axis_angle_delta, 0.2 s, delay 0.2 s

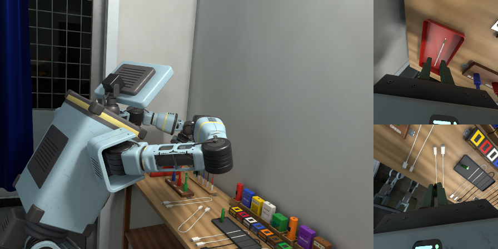R 425 -230 202, 0 0 -100, 63 -78 0, 9. L 600 238 94, -30 29 -91, -9 -96 -28, 22. Base. Camera -399 -1254 678, 58 79 -21, 82 -57 9

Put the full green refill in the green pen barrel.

right position: 0.0 0.0 0.0; gripper: 0.0
left position: 1.8 -3.8 6.8; rotation: -0.65 -0.76 -0.04 15.8
base: 0.0 0.0 0.0
